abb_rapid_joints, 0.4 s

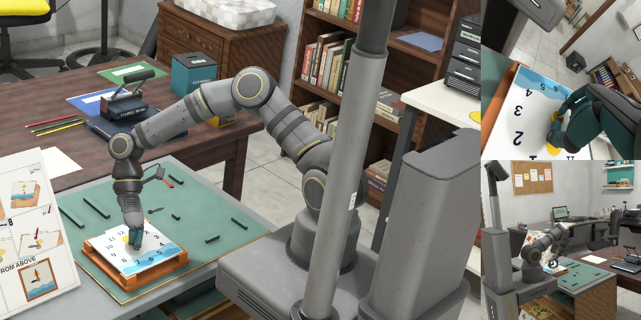R joints 6 61 43 84 -7 67 -120, 393 224 46, 1 -1 -100, -87 50 -1, 7, tips 15 25 91, 15 51 91, 5 38 53. Torso joints 532. Base. Camera -593 960 974, 60 -63 -49, -68 -73 10
MoveAbsJ [6.4,60.7,42.5,84.1,-7.4,67.2,-120.3], vmax, fine, tool0;
g_MoveTo 6.5;
Set_thumb [14.7,25.3,90.6];
Set_index [15.2,51.2,91.3];
Set_middle [5.2,37.5,53.0];
Set_torso [532.1];
Set_base [0.0,0.0,0.0];

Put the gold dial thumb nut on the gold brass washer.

MoveAbsJ [19.8,49.1,43.7,109.5,11.6,28.8,-96.3], vmax, fine, tool0;
g_MoveTo 0.0;
Set_thumb [15.2,29.6,89.2];
Set_index [16.1,45.7,88.8];
Set_middle [5.2,37.5,52.9];
Set_base [0.1,0.0,0.0];
